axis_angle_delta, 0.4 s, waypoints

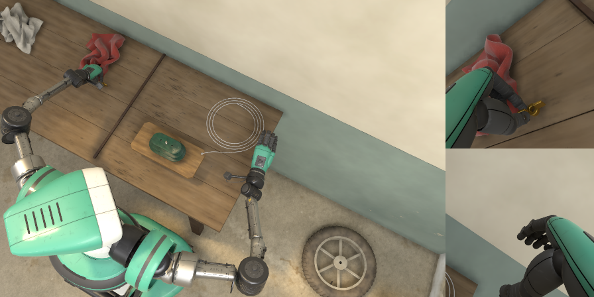R 620 -308 221, 75 15 -64, 63 12 77, 74, tips 15 2 124, 21 92 126, 4 91 125, -13 92 122, -28 92 108. L 591 488 33, 0 0 -100, -99 -15 0, 0, tips 15 -40 125, 16 -55 126, 6 -44 68, -10 -41 60, -21 -40 54. Base. Camera 3 -422 1776, 31 14 -94, 49 -87 3

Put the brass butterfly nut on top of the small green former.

right position: 0.0 0.0 0.0; gripper: 7.4; thumb: 0.0 0.0 0.0; index: 0.0 0.1 0.0; little: 0.0 0.1 0.0
left position: -0.3 -0.8 8.7; thumb: 0.1 -0.6 -0.2; index: 0.1 0.7 -0.2; middle: 0.0 0.0 0.0; ring: 0.0 0.0 0.0; little: 0.1 0.0 0.0
base: 0.0 0.0 0.0
